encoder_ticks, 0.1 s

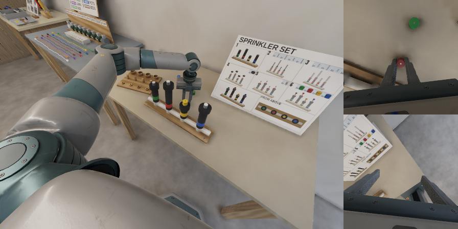R joints 142 40 -128 82 -53 95 -93, 603 -347 418, 0 0 -100, -83 -55 0, 128. L joints 85 37 -95 90 85 -82 78, 659 224 16, 0 0 -100, 41 -91 0, 24. Torso joints 651. Base. Camera 124 36 572, 56 31 -77, 48 -88 0
3665,2504,590,2985,1440,3134,993,128,3010,2468,964,3070,3018,1121,2931,24,651,0,0,2048

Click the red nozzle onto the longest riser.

3665,2504,590,2986,1440,3134,993,128,3017,2471,968,3073,3024,1115,2927,14,651,0,0,2048
